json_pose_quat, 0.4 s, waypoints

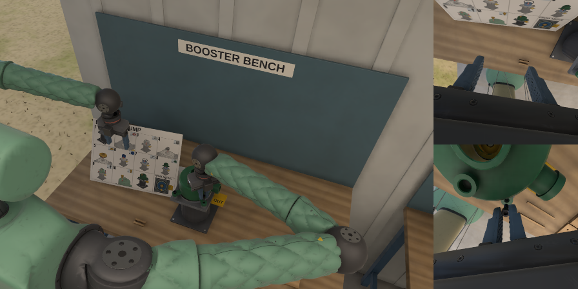R 569 -238 977, 0 0 -100, 70 -72 0, 12. L 617 145 1062, 0 0 -100, -1 -100 0, 68. Base. Camera -151 -510 1997, 68 22 -70, 34 -94 4
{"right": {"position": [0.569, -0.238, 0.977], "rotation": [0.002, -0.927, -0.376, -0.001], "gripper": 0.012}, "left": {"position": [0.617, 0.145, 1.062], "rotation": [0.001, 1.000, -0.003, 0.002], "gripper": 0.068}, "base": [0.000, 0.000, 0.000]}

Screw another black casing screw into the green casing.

{"right": {"position": [0.572, -0.239, 0.958], "rotation": [-0.003, -0.927, -0.376, 0.001], "gripper": 0.000}, "left": {"position": [0.618, 0.145, 1.062]}}
